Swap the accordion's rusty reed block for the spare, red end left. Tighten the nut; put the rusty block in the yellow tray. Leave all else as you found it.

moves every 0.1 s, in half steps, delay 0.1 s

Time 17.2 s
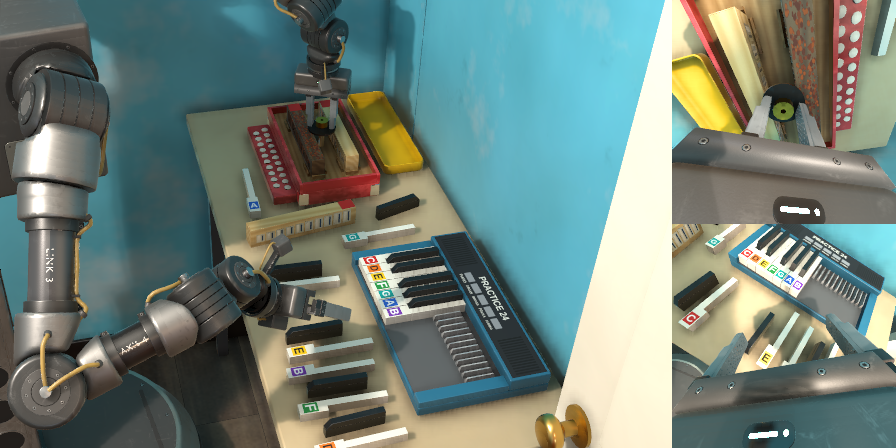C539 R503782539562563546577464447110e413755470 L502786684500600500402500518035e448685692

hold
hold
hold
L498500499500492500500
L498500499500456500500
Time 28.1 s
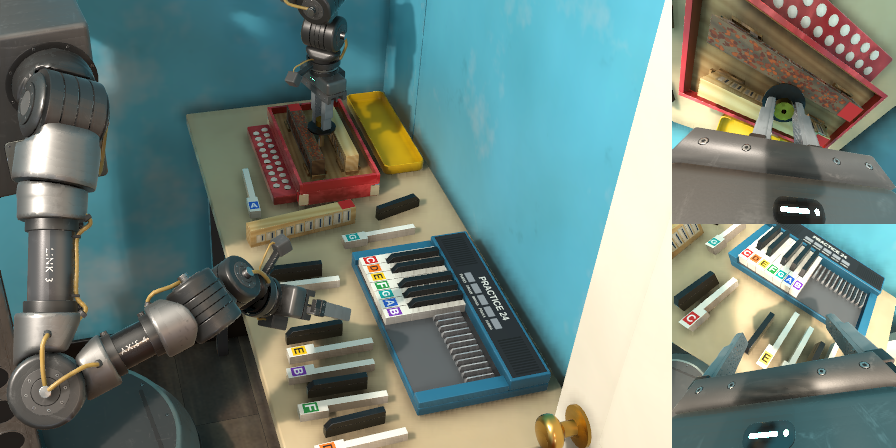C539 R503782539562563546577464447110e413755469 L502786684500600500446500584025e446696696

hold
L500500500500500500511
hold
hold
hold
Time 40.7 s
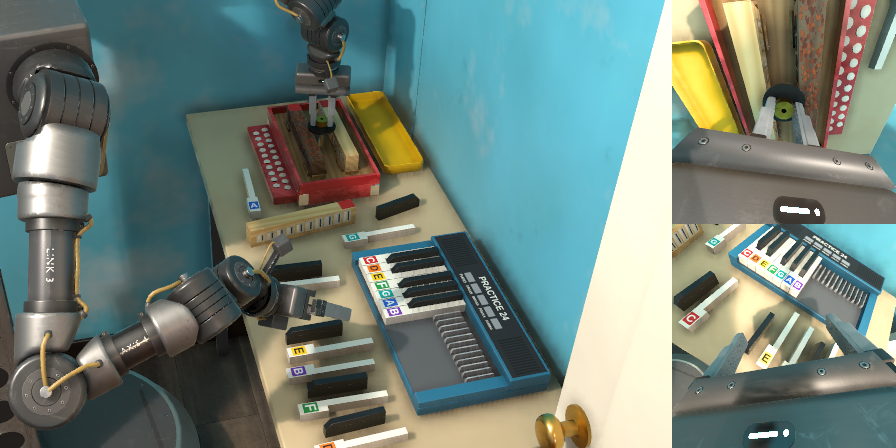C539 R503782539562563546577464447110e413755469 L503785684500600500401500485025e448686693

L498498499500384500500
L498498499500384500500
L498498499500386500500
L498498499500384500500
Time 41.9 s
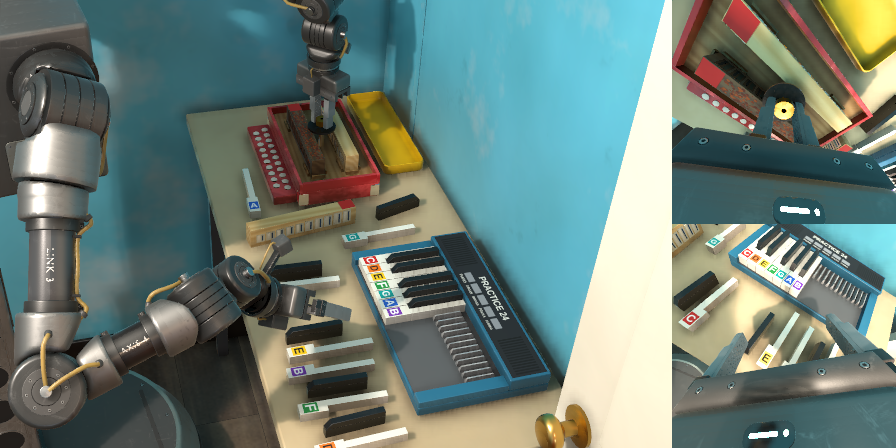C539 R503782539562563546577464447110e413755469 L503785684500600500579500439025e447694696

L498496499500384500500e499498502
L498496499500384500500e503498500
L498496499500386500500e503496500
L498494499500386500500
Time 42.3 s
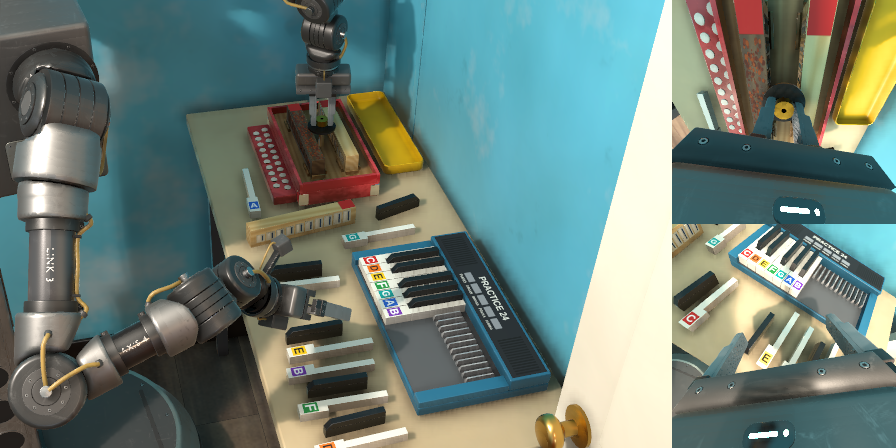C539 R503782539562563546577464447110e413755469 L503785684500600500599500516025e446694696

L498494499500386500500e499498502
L498494499500386500500e500494500
L498494499500386500500e504494498
L498494499500386500500e500498500
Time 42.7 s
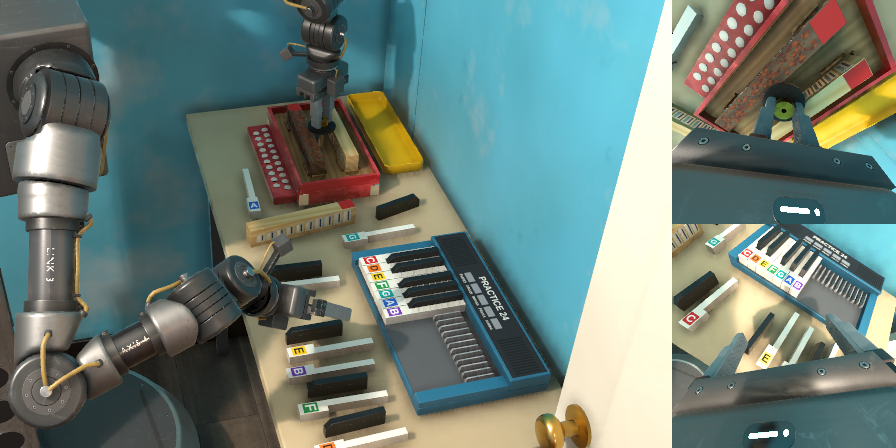C539 R503782539562563546577464447110e413755470 L503785684500600500549500587025e446694696

L498494499500384500500e500498500
L498494499500384500500e501496498
L500494500500410500500
L499498502500454500500
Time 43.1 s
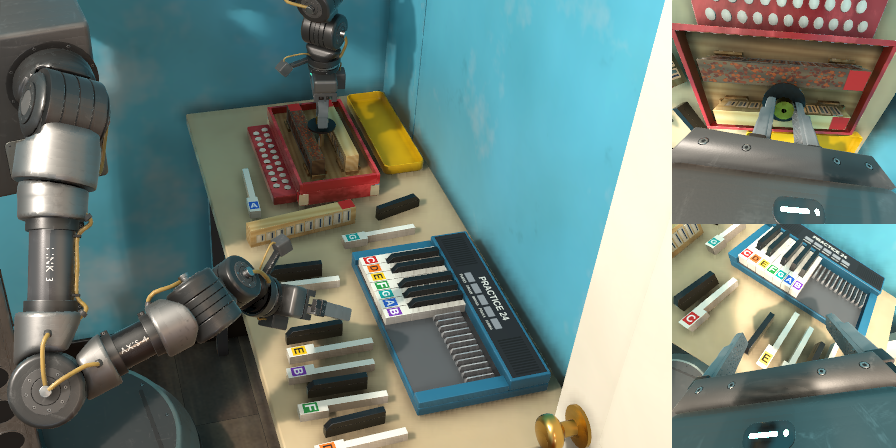C539 R503782539562563546577464447110e413755470 L502784684500600500481500598025e446694696

hold
L499500502500498500500
hold
hold
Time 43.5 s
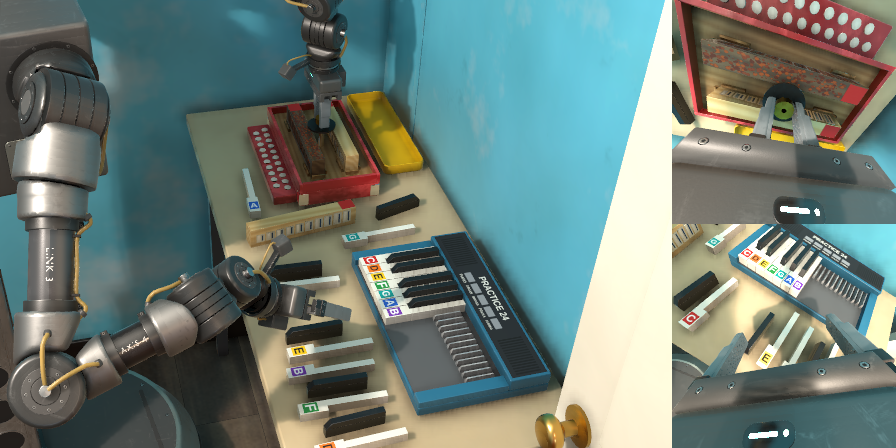C539 R503782539562563546577464447110e412755470 L502784684500600500469500595025e446694696

R498496538500492503460 L502476504500502500500
R498492578500484506460 L506456511501506498500e498464506
R499488608501480508460 L520458538507516495500e500458503
R496488616501478511460 L531480565511526491500
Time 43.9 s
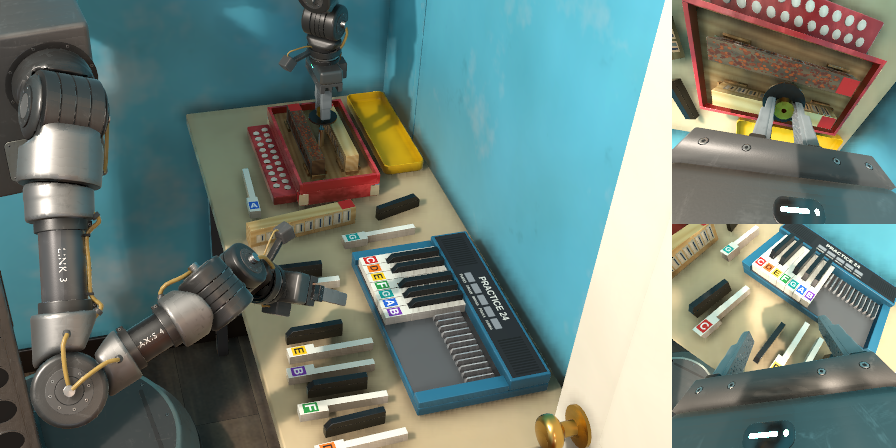C539 R503781552556565551582467454076e425756472 L504778687502600502474498596025e446689697

R497486619501476511470 L541492581513530488500
R497486619501476511500 L544496584515532486500
R494486619501476511500e628490572 L544498584513532485500
R494484619499476513500e630476574 L542498582513532482500
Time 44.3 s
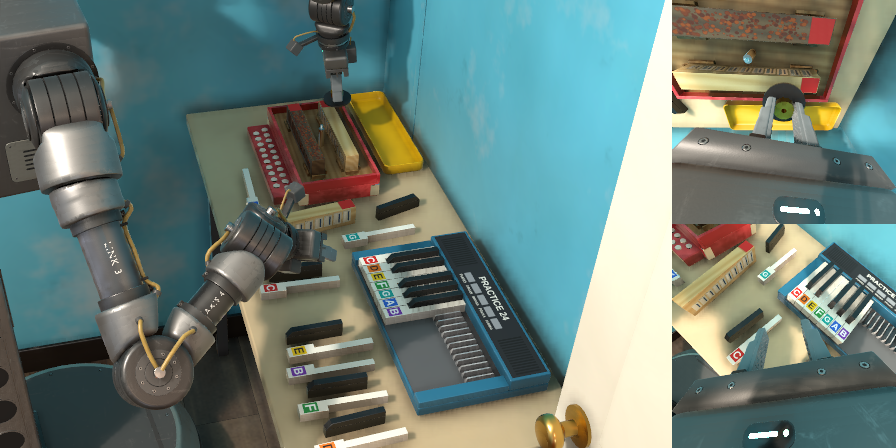C539 R502778577542569559591473467046e452756483 L513777704512599510495491599025e446688697

R494484619498476511500e630462574 L542498585511532481500
R494486619498476511500e615464585 L542500582510532482500
R494488619498476511500e604464591 L539500571508528485500
R495486621501476511500e591460596 L530498553506520487500
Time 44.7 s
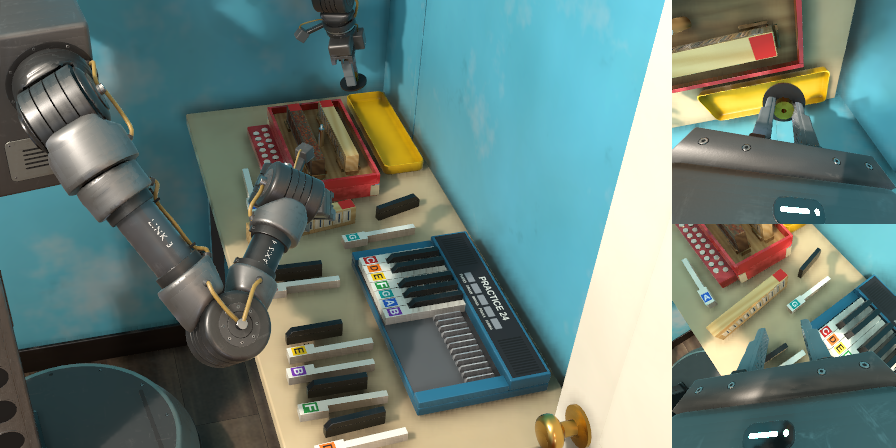C539 R501776598528572563596479481046e471750495 L520777718524596512513484598025e445689700

R495484618501476511500e578464603 L516498530505512491500
R493484617498476511500e567462606
R493484617498476511500e553466613
R493484617498476511500e542468616 L500498500
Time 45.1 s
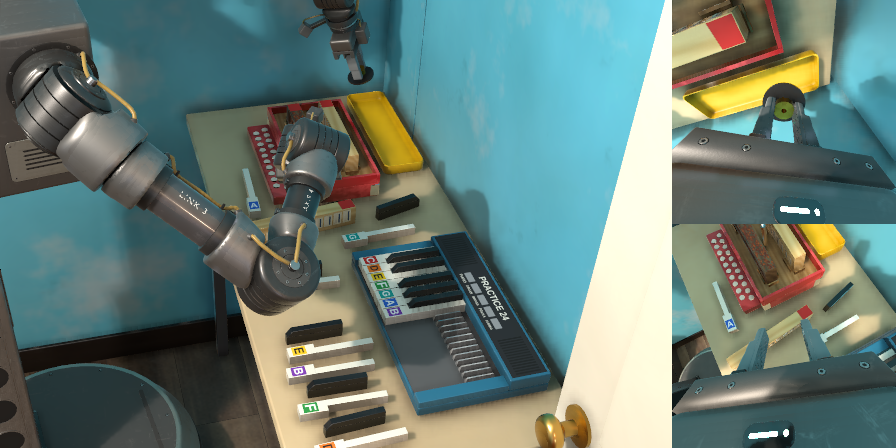C539 R501773622512574566599486497046e487743516 L523777724530595513520481596025e444691702

R493486617498476511500e539460614
R495486615498478509500e532452616
R496484616498478509500
R493486611498478509500
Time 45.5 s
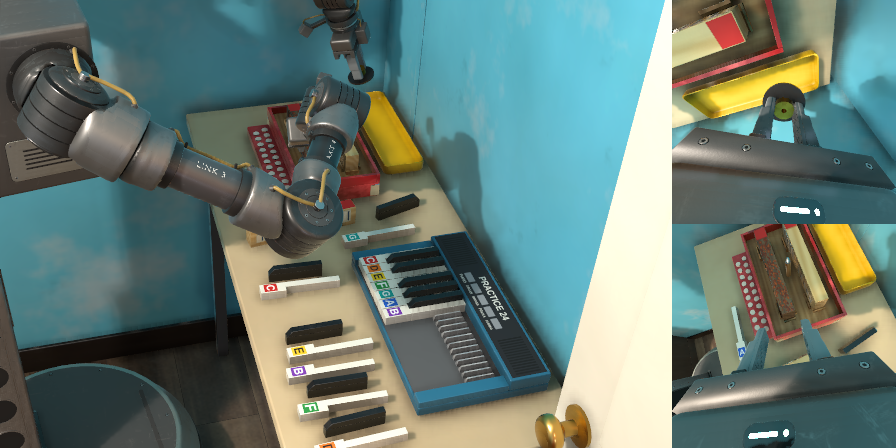C539 R500770649493576565599495516046e496732546 L523776724530595513520481596025e444691701

R495488594498482509500 L498500499
R496490574498486506500
R498494541497492503500
hold
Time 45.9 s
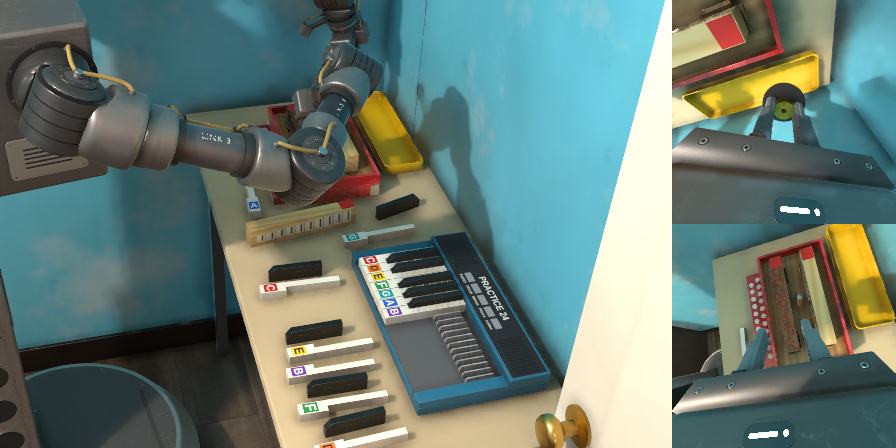C539 R499769664483577562596500526046e496726561 L523777724530595513520481596025e444691701

hold
hold
hold
hold
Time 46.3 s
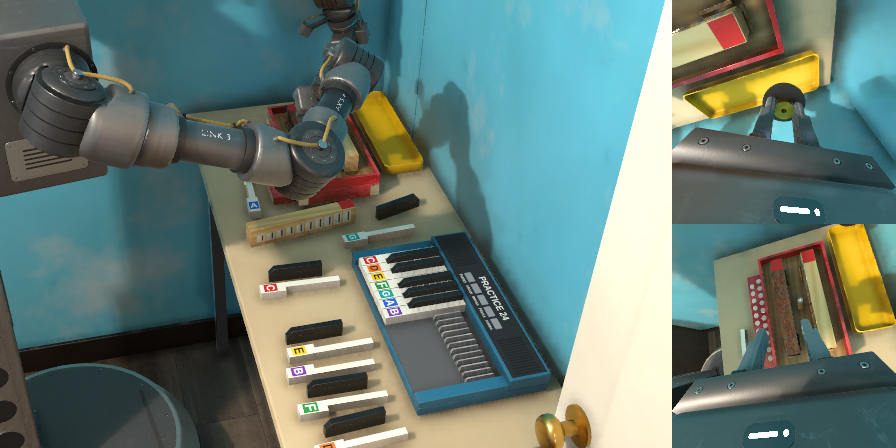C539 R499768664483577562596500527046e496725564 L523777724530595513520481596025e444691701

hold
L500500500
hold
hold
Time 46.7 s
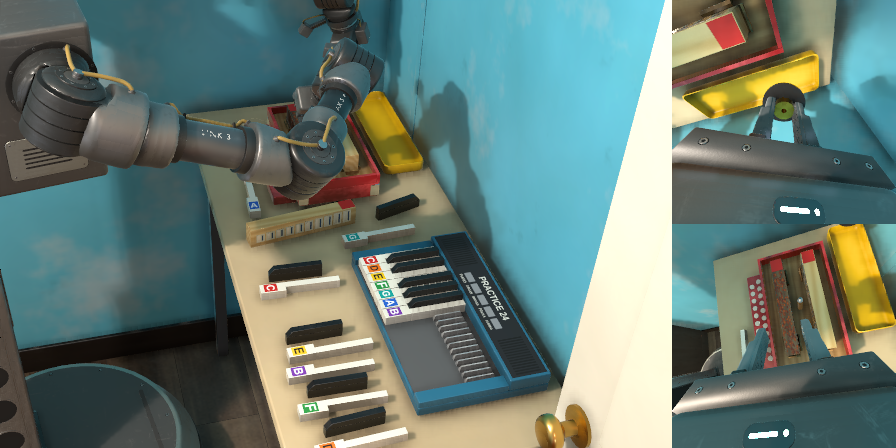C539 R499768664483577562596500527046e496725564 L523777724530595513520481596025e444692701

hold
R495524514
R491550532
R487570542 L500500500
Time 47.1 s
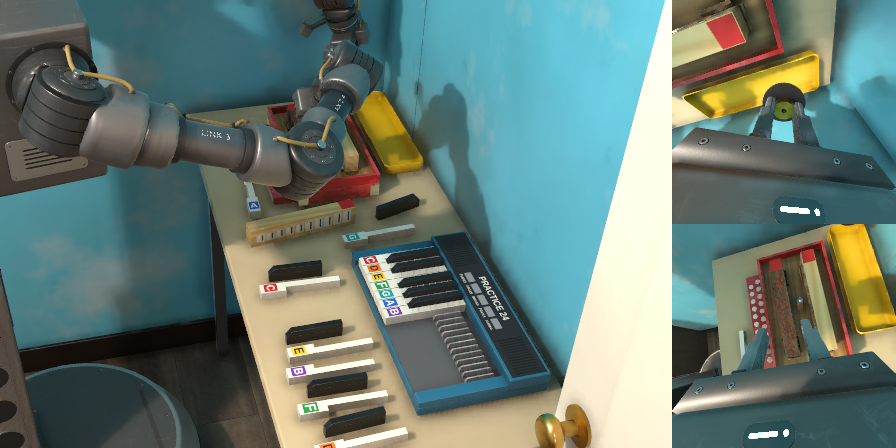C539 R498772666483577562596500527046e495725565 L523777724530595513520481596025e444692701

R489574543
R491572535
R492562525501500498500
R494552516
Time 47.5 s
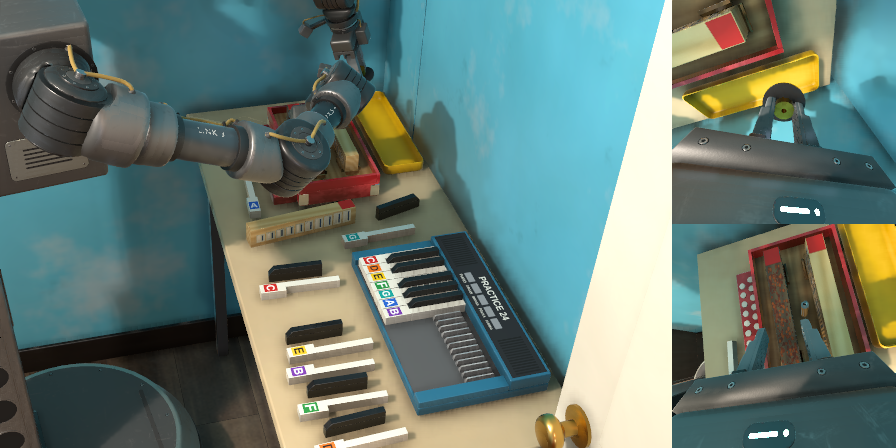C539 R496787675483577562596500527046e489731574 L523777724530595513520481596025e444692701

R496544510
R499524507
R500508503
hold
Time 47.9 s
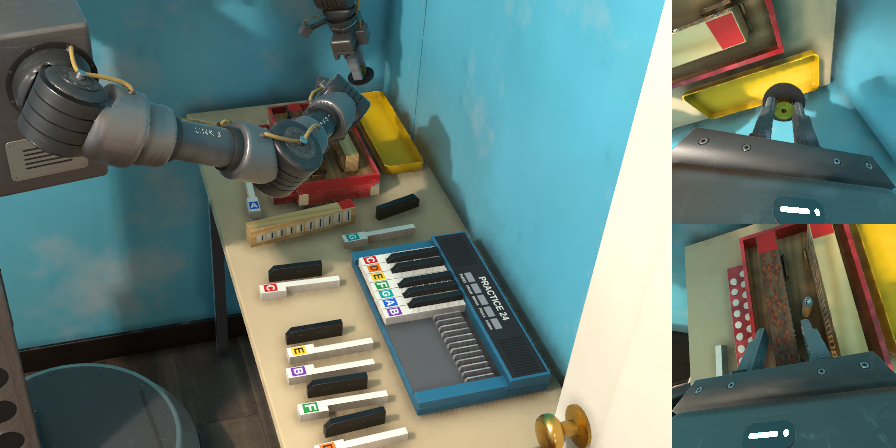C539 R496794676483577562596500527046e487732576 L523777724530595513520481596025e444692701

R498500499500500500460
R498500499500500500460
R500500500500500500460
R500498500500500500469
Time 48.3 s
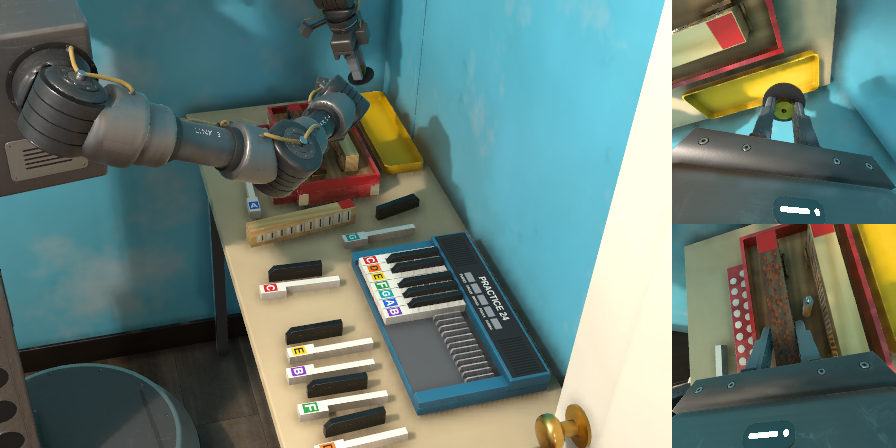C539 R495794676483577562596500527027e487733576 L523777724530595513520481596025e444692701

hold
hold
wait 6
R498468499
R493440499
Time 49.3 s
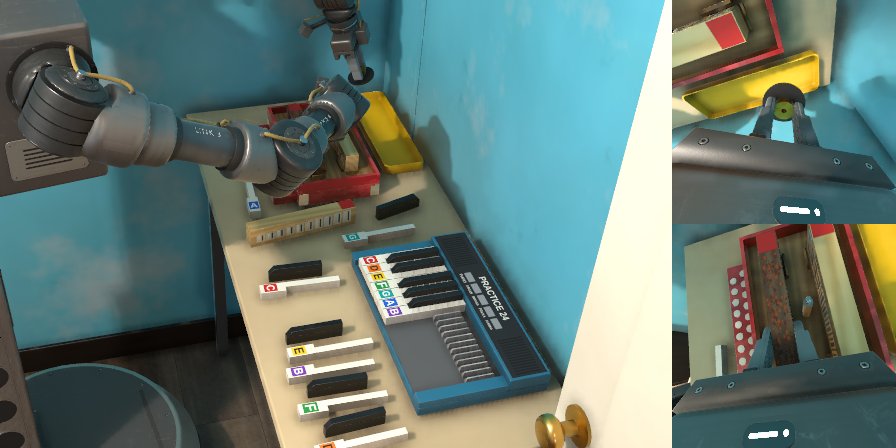C539 R495794676483577562596500527028e487733576 L523777724530595513520481596025e444692701

R472430502e509494489
R441444504
R413470506
R396494507
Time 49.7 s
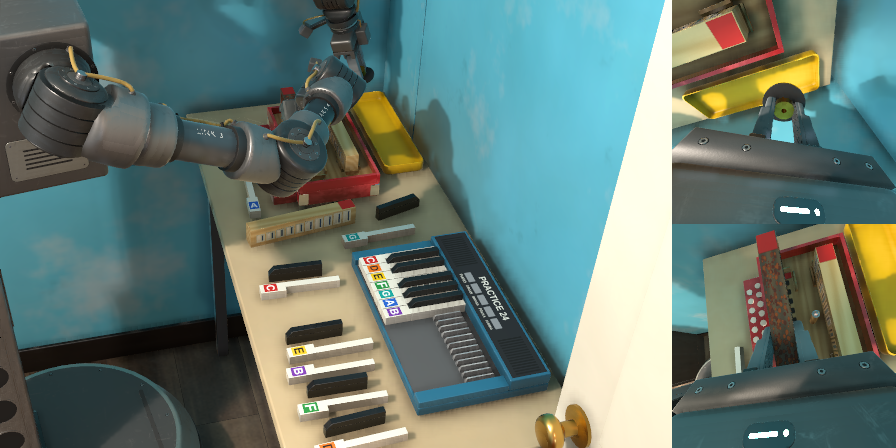C539 R488781677483577562596500527028e488733574 L523777724530595513520481596025e444692701

R387508507
R387510507
R390512507
R390518507
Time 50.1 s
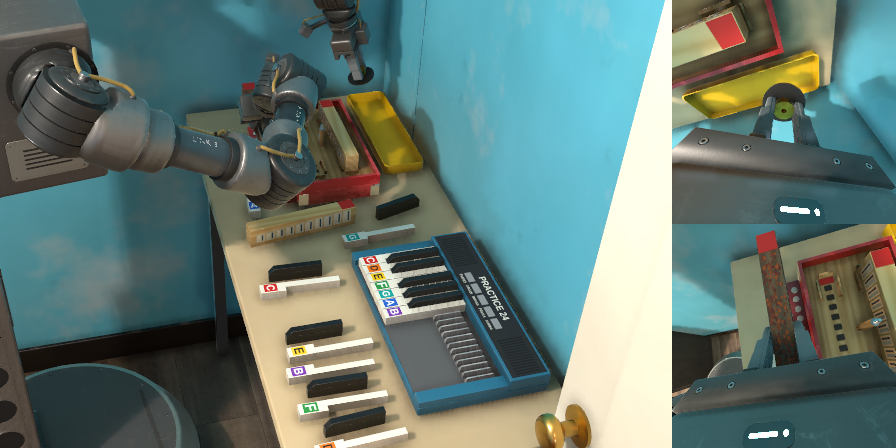C539 R465783678483577562596500527028e482741575 L523777724530595513520481596025e444692701

R404538506
R425562504e452552500
R456576501
R484576500
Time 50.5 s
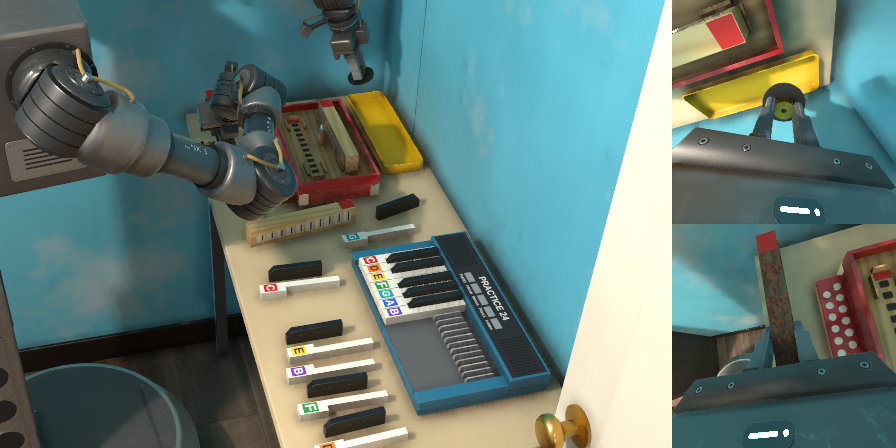C539 R449790679483577562596500527028e475748577 L523777724530595513520481596025e444692701

R501560498
R501540498
R500518497
hold
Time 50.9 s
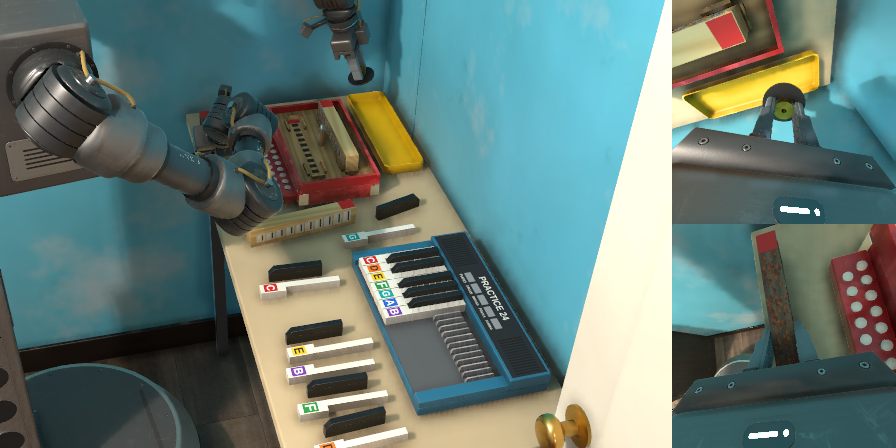C539 R447803680483577562596500527028e470753575 L523777724530595513520481596025e444692701

hold
hold
R502500501500500500518
hold
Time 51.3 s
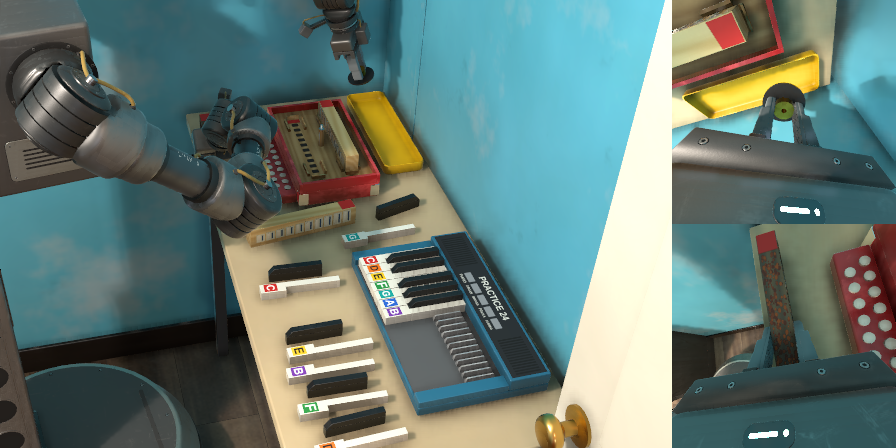C539 R447804679483577562596500527028e470754574 L523777724530595513520481596025e444692701

hold
hold
R500494497
R501470493
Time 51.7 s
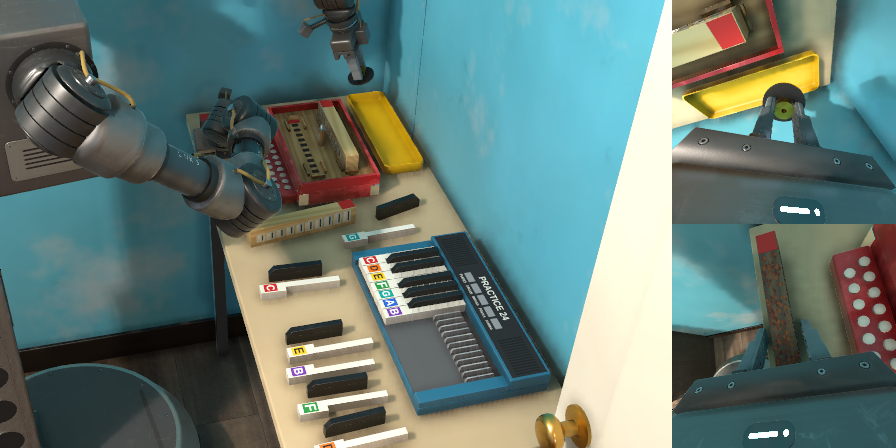C539 R447804679483577562596500527046e470753575 L523777724530595513520481596025e444692701

R505442486502504501500
R510432477504516501500
R515442468504528501500
R518460465506536502500e496522462
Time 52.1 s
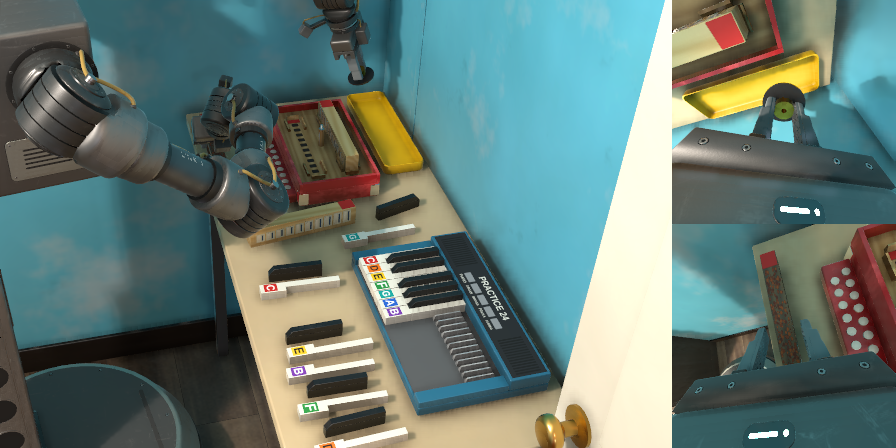C539 R448793676487575564598500520046e473752572 L523777724530595513520481596025e444692701

R516476469506538502500e486530461
R516486469507540501500e482532463
R518490470507540501500e482530463
R519492469507540501500
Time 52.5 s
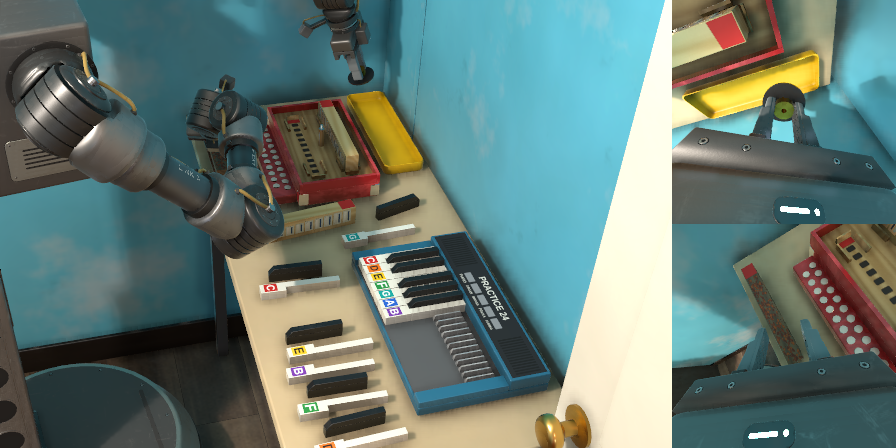C539 R452788668507572569599501489046e471759563 L523777724530595513520481596025e444692701

R519492469507540498500
R519492466507540498500
R520492465507540498500
R527492460504540498500
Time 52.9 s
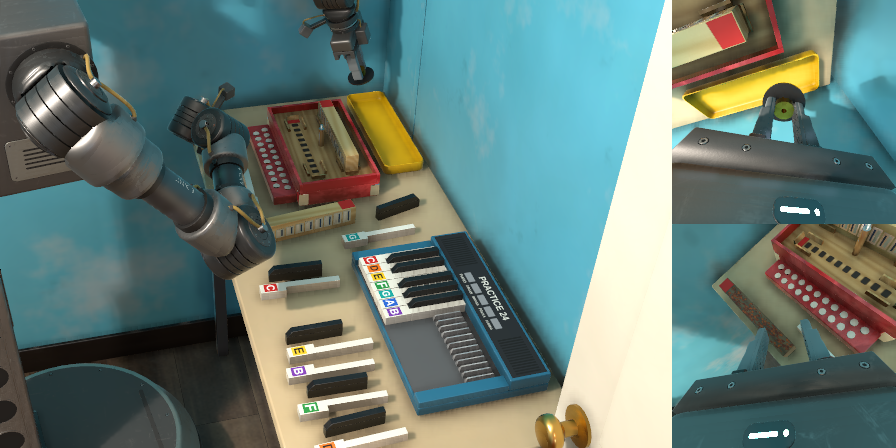C539 R456786663524569568594502465046e469762557 L523777724530595513520481596025e444692701

R533492457501542498500
R537490452501540498500
R543490448501540498500
R553490440499540502500
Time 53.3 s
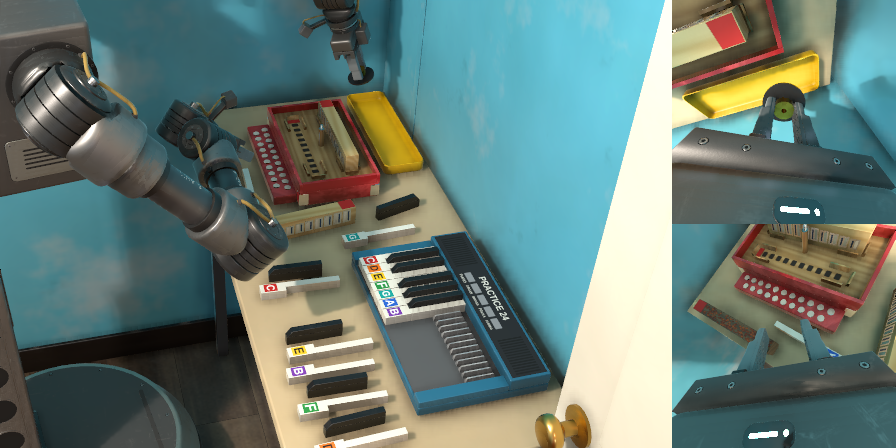C539 R463784653543568560580502440046e474759554 L523777724530595513520481596025e444692701

R558490434497540503500
R566490425495540503500
R571488422493540505500
R578490417492538509500
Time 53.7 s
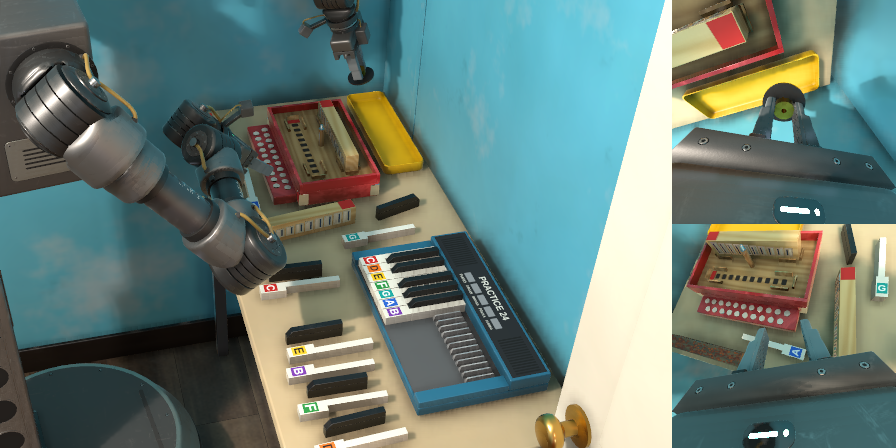C539 R477782637557571541557501418046e472762544 L523777724530595513520481596025e444692701

R580488418491534511500e467528455
R569490430492526509500e477520466
R551492451495518506500e485512481
R528498474496510502500e492506491
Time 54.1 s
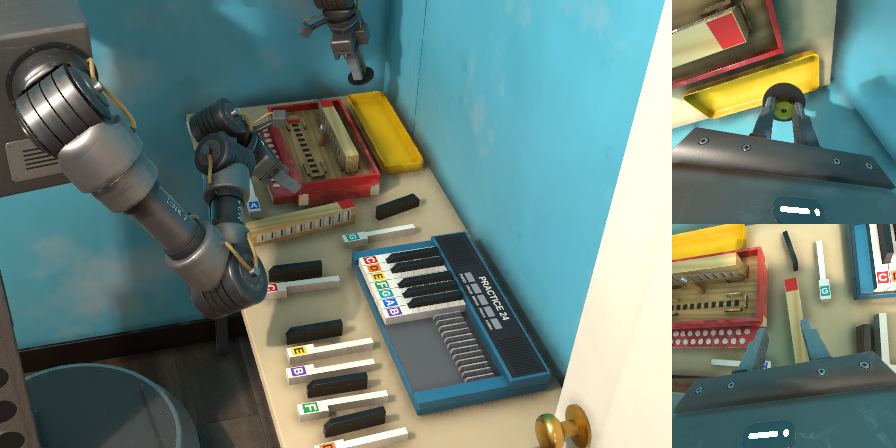C539 R490780624559576527542501409046e466766538 L523777724530595513520481596025e444692701

hold
hold
hold
hold
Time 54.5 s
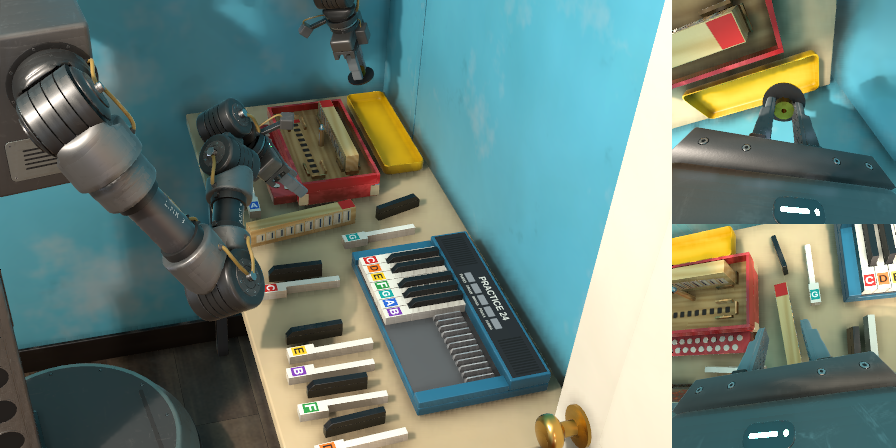C539 R492780622559577525539500408046e465767537 L523777724530595513520481596025e444692701

R493522496
R487546494
R483562493
R483568493
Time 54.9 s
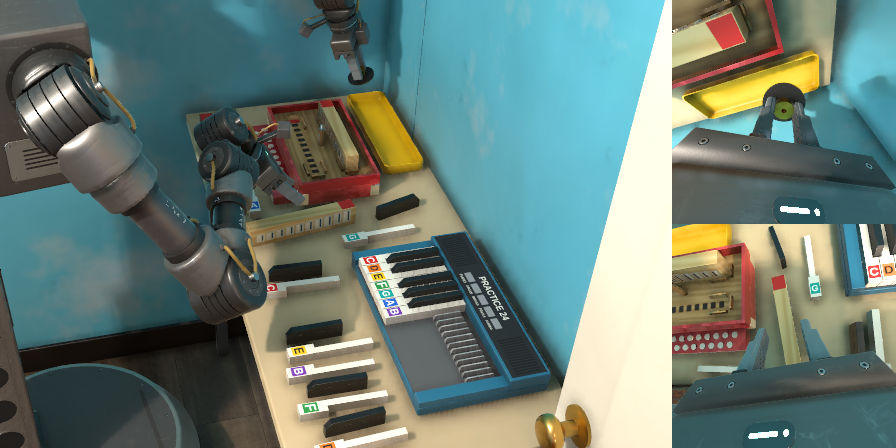C539 R490788621560576525539499408046e467766534 L523777724530595513520481596025e444692701

R488566495
R494560498
R498548499
R498538499
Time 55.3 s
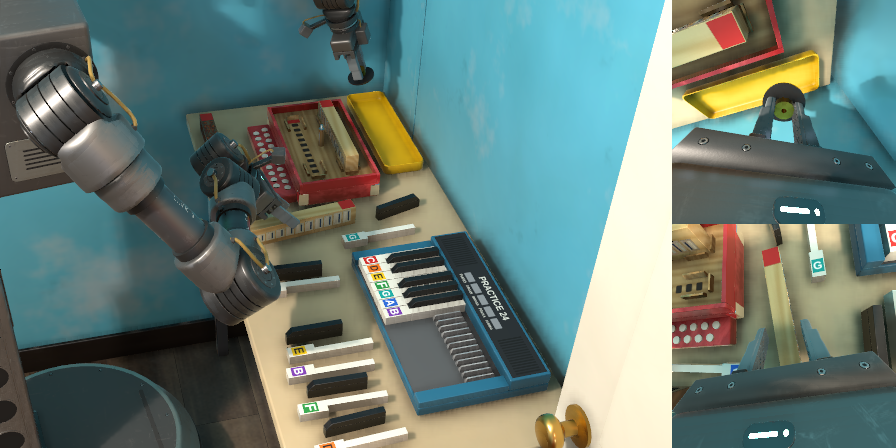C539 R489800621560576525539499408046e473761532 L523777724530595513520481596025e444692701

R498522499
hold
hold
R498500499502500501460
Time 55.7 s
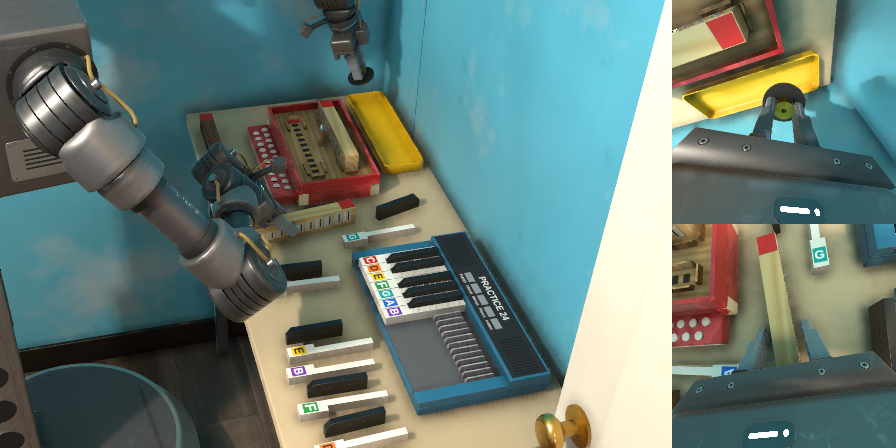C539 R489803620560576525539499408046e474760532 L523777724530595513520481596025e444692701

R500500500500500500460
R500500500500500500460
R499498502500500500468
hold
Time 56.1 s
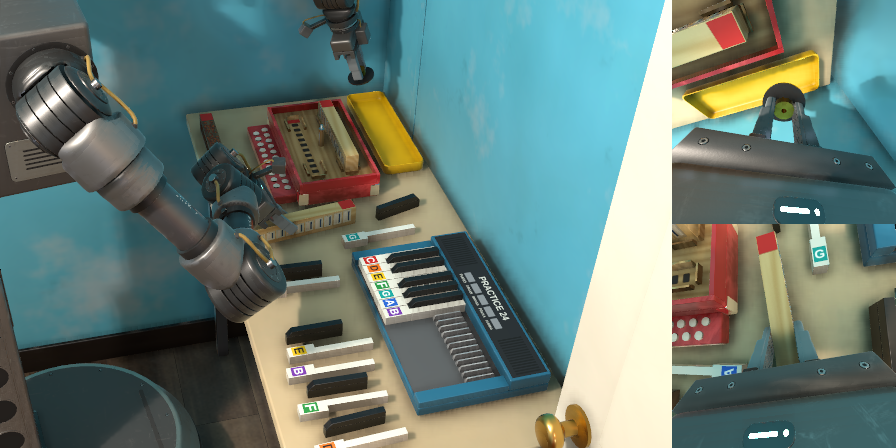C539 R488803620559576525539500408028e474760532 L523777724530595513520481596025e444692701

hold
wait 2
R500466500
R500430503501498498500
R501406514501492496500e472522510
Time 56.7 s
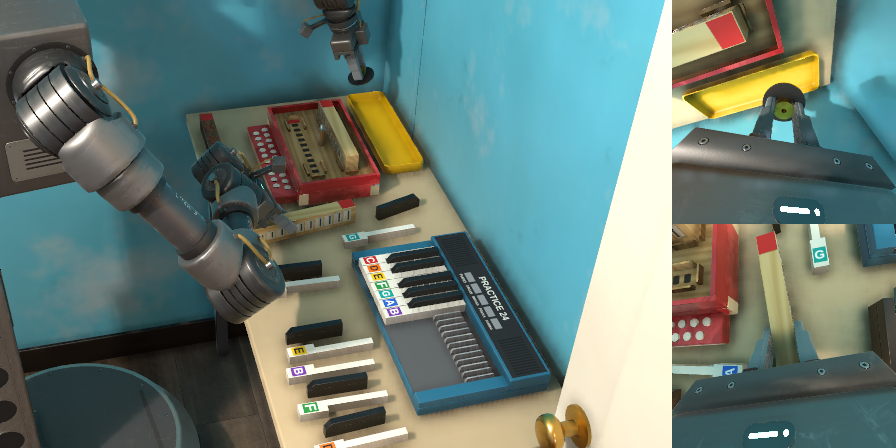C539 R489801621559577525539500408028e472762531 L523777724530595513520481596025e444692701

R503398527505484491500
R507414541506474487500
R510438552508468485500
R511460557510466485500
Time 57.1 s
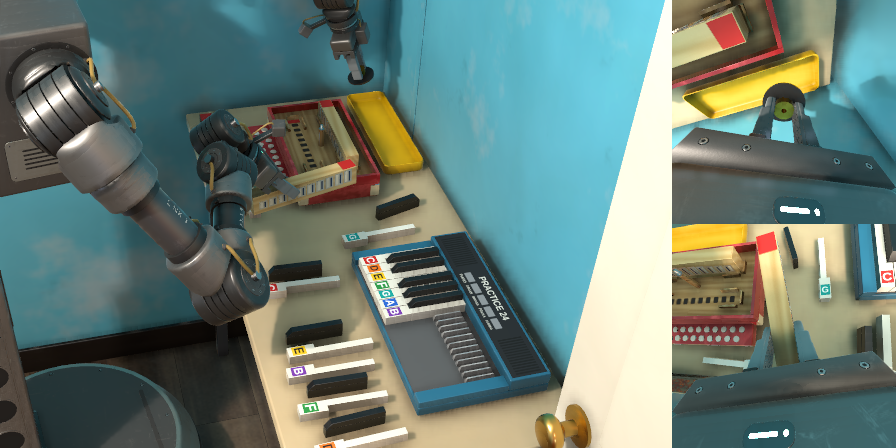C539 R489781627559572535551500414028e468765535 L523777724530595513520481596025e444692701

R508474558512464486500
R505482555512464486500
R505488555513464488500
R507490556513464488500e533472492
